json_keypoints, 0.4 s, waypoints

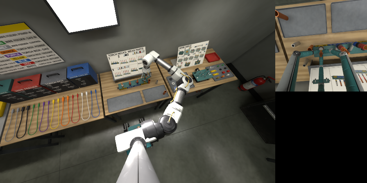R 556 -271 172, 0 0 -100, 61 79 0, 9, tips 0 -12 199, 9 5 200, -9 6 199. Base. Camera 49 -27 1073, 38 -12 -92, -30 -95 0
{"arm": {"points": [556.2, -270.7, 291.9, 547.1, -282.2, 171.9, 565.0, -258.8, 171.9], "thumb": [0.0, -11.6, 198.9], "index": [9.3, 5.5, 199.8], "middle": [-9.4, 5.8, 199.3]}, "base": [0.0, 0.0, 0.000]}

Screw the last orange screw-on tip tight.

{"arm": {"points": [556.6, -271.1, 291.9, 544.6, -284.0, 171.9, 568.3, -257.7, 171.9], "thumb": [0.0, -14.8, 199.0], "index": [12.9, 6.8, 200.0], "middle": [-12.3, 7.4, 199.4]}, "base": [0.0, -0.7, 0.000]}
